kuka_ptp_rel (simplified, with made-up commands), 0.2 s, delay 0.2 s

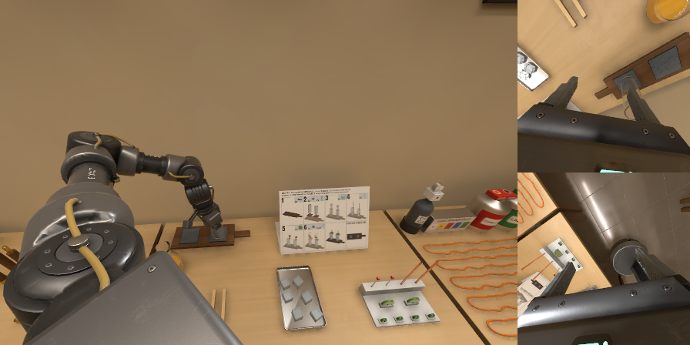R joints 115 49 -123 104 -73 12 21, 505 -394 383, 0 0 -100, -86 -50 0, 110. L joints 77 81 -106 110 -57 -10 114, 362 513 210, 8 -7 -99, 3 100 -6, 90. Torso joints 925. Base. Head 41 37. Camera 116 58 856, 60 53 -60, 66 -75 0

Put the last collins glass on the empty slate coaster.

L: PTP_REL {A1 -5.26, A2 3.67, A3 -2.73, A4 6.12, A5 8.93, A6 -4.89, A7 -10.45}
